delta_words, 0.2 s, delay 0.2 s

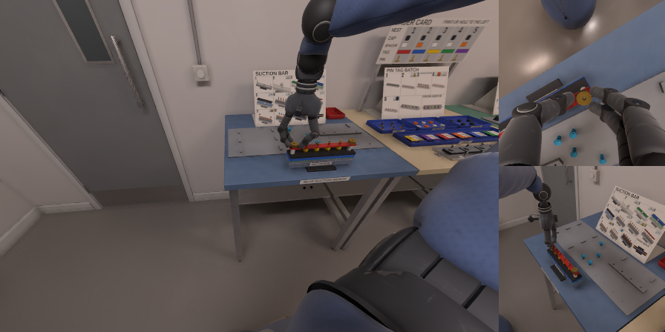R 171 322 544, 0 100 0, -89 0 45, 25, tips 0 -24 177, 15 23 178, -15 23 178. Base. Camera 429, 0 63 78, 100 0 0

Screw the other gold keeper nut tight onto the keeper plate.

R up 1 away 3 ccw 44 open 1t500499500i500500500m500500500 B500500500
